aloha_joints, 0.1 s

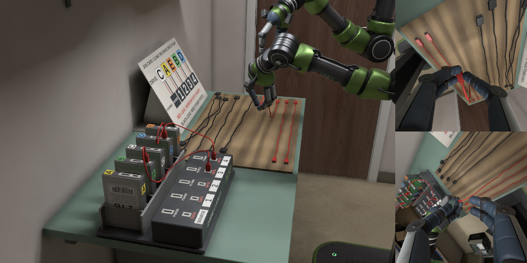R joints -25 0 132 25 -74 155, 467 27 323, 27 27 -93, -52 -77 -37, 32, tips 0 -25 146, 12 24 147, -12 24 146. L joints 0 -8 118 33 -70 155, 471 125 178, 4 -28 -96, 87 -47 17, 4, tips 0 11 145, 12 -8 146, -12 -13 147. Torso joints 785. Base. Camera 304 1422 690, 25 -87 -43, -96 -27 -2
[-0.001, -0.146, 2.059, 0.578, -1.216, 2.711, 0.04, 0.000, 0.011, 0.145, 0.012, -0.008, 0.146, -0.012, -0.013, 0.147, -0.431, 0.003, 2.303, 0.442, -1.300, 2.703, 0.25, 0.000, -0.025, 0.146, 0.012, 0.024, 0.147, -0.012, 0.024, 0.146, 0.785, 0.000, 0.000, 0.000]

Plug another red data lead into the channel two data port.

[0.049, -0.115, 2.037, 0.893, -1.191, 2.659, 0.00, 0.000, 0.007, 0.143, 0.012, -0.008, 0.146, -0.012, -0.004, 0.144, -0.431, 0.002, 2.304, 0.442, -1.300, 2.703, 0.25, 0.000, -0.025, 0.146, 0.012, 0.024, 0.147, -0.012, 0.024, 0.147, 0.785, 0.000, 0.000, 0.000]
